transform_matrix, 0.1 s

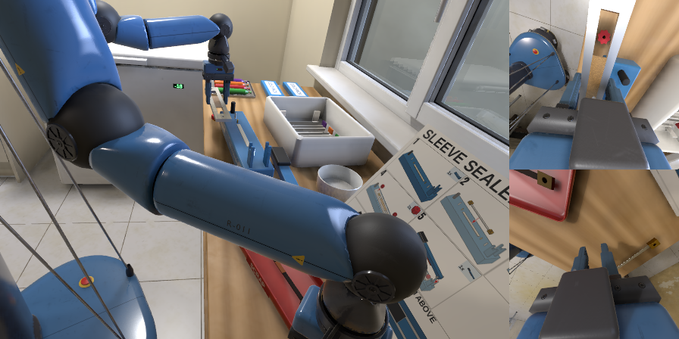R 321 -612 839, 0 0 -100, 43 -90 0, 26. L 584 168 885, 0 0 -100, 95 -33 0, 47. Base. Camera 114 -689 1255, 52 66 -54, 83 -55 11
right matrix: 0.904 0.428 0.002 0.321 0.428 -0.904 0.003 -0.612 0.003 -0.002 -1.000 0.839; gripper: 0.026
left matrix: 0.325 0.946 0.003 0.584 0.946 -0.325 -0.002 0.168 -0.001 0.003 -1.000 0.885; gripper: 0.047
base: 0.000 0.000 0.000

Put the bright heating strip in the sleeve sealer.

right matrix: 1.000 0.011 0.001 0.287 0.011 -1.000 -0.002 -0.653 0.001 0.002 -1.000 0.840
left matrix: 0.325 0.946 0.002 0.584 0.946 -0.325 -0.002 0.168 -0.001 0.003 -1.000 0.886; gripper: 0.038
